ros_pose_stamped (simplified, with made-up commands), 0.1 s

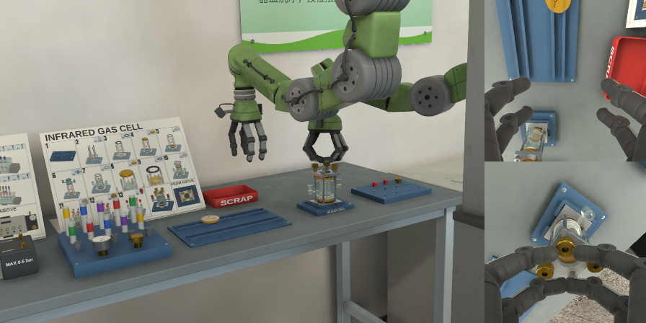R 493 24 130, -8 11 -99, -82 -57 0, 12, tips 18 -13 131, 18 15 131, -18 6 129, -18 -6 129. L 562 233 179, 0 0 -100, 100 -1 0, 74, tips 19 45 146, 18 -45 147, -18 -45 146, -18 45 146. Base. Camera -702 881 467, 87 -44 -21, -46 -89 -5
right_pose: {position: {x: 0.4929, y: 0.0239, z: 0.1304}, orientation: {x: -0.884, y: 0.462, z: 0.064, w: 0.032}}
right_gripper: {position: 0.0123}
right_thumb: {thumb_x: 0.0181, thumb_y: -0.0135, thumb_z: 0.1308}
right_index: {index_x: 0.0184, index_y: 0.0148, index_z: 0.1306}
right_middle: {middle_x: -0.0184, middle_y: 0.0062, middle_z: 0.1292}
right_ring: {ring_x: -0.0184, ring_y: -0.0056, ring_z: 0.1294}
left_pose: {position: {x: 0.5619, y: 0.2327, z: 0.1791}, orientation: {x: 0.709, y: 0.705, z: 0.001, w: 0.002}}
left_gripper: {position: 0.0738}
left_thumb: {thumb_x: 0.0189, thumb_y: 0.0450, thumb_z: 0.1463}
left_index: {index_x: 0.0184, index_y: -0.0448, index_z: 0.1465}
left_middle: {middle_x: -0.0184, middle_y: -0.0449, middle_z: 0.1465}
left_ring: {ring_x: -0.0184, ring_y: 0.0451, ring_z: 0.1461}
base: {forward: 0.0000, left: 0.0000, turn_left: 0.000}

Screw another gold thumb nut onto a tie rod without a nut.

right_pose: {position: {x: 0.5021, y: 0.0263, z: 0.1286}, orientation: {x: -0.726, y: 0.684, z: 0.053, w: 0.047}}
right_gripper: {position: 0.0000}
right_thumb: {thumb_x: 0.0181, thumb_y: -0.0045, thumb_z: 0.1259}
right_index: {index_x: 0.0184, index_y: 0.0028, index_z: 0.1236}
right_middle: {middle_x: -0.0184, middle_y: -0.0028, middle_z: 0.1242}
right_ring: {ring_x: -0.0184, ring_y: 0.0034, ring_z: 0.1234}
left_pose: {position: {x: 0.5616, y: 0.2324, z: 0.1793}, orientation: {x: 0.709, y: 0.705, z: 0.002, w: 0.001}}
left_gripper: {position: 0.0740}
left_thumb: {thumb_x: 0.0189, thumb_y: 0.0451, thumb_z: 0.1463}
left_index: {index_x: 0.0184, index_y: -0.0452, index_z: 0.1465}
left_middle: {middle_x: -0.0184, middle_y: -0.0453, middle_z: 0.1465}
left_ring: {ring_x: -0.0184, ring_y: 0.0457, ring_z: 0.1461}
base: {forward: -0.0002, left: 0.0000, turn_left: 0.000}
